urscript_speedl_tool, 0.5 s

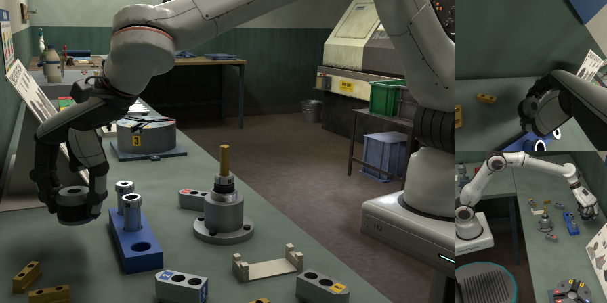R -244 283 686, 0 100 1, -90 0 43, 48, tips 21 30 176, 34 100 178, 8 100 178, -14 58 84, -30 58 75. Camera 364, 0 27 96, 100 -1 0

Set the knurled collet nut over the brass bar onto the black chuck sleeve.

speedl(in_tool([-0.093, -0.106, -0.176, 0.01, 0.01, -0.22]), a=5)
rq_move(192)
set_thumb([0.000, 0.000, 0.000])
set_index([0.000, 0.000, 0.000])
set_middle([0.000, 0.000, 0.000])
set_ring([-0.001, 0.005, -0.007])
set_little([-0.002, 0.004, -0.005])
